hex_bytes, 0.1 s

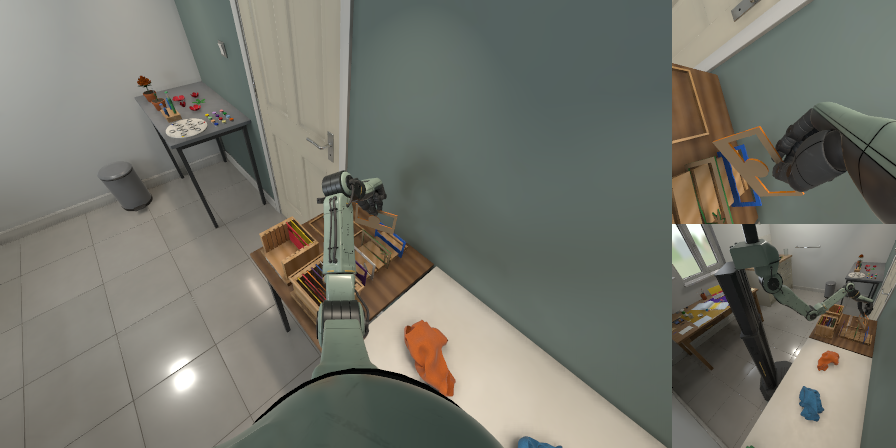R 137 650 666, 46 89 -4, 34 -13 93, 0, tips 19 47 148, 31 64 149, 8 64 150, -14 51 68. Base. Head 17 47. Camera 889, 0 74 68, 100 0 0

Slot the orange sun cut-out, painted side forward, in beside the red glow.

87E80178173684564BFF4800800800800800800800800800800800800800800800800800
